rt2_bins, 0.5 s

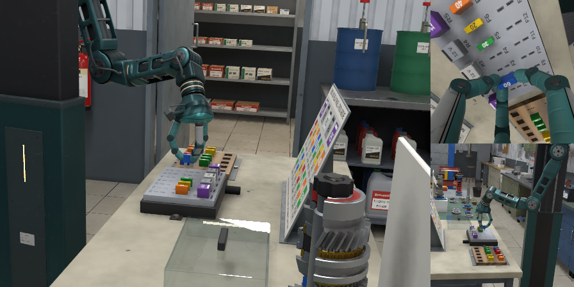R -41 -414 108, 1 0 -100, 75 66 1, 17, tips 0 -12 152, 24 14 151, -9 5 152. Base. Camera -1278 -896 480, 92 31 -25, 33 -94 5

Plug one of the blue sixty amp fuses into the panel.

0 110 119 108 128 128 128 252 128 123 131 135 132 133 123 131 134 128 128 128
